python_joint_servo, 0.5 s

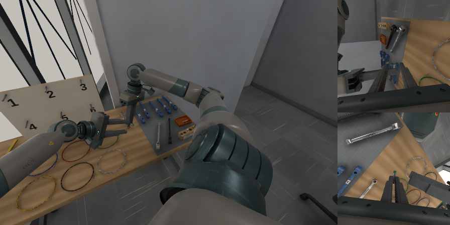R joints 26 68 -13 104 87 -95 22, 524 -484 113, 12 31 -94, -2 95 31, 8. L joints 77 -13 -92 69 -74 34 -123, 502 -431 135, -17 -82 -55, 8 54 -84, 40. Torso joints 691. Camera 94 -81 626, 35 -69 -63, -89 -45 0
right.servo_j([0.452, 1.179, -0.231, 1.810, 1.527, -1.661, 0.376])
right.gripper.move(0.008)
left.servo_j([1.336, -0.225, -1.606, 1.211, -1.294, 0.600, -2.152])
left.gripper.move(0.040)
torso.move(0.691)

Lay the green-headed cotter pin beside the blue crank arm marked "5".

right.servo_j([0.541, 1.206, -0.297, 1.562, 1.378, -1.724, 0.477])
right.gripper.move(0.000)
left.servo_j([1.481, -0.047, -1.546, 1.433, -1.244, 0.661, -2.052])
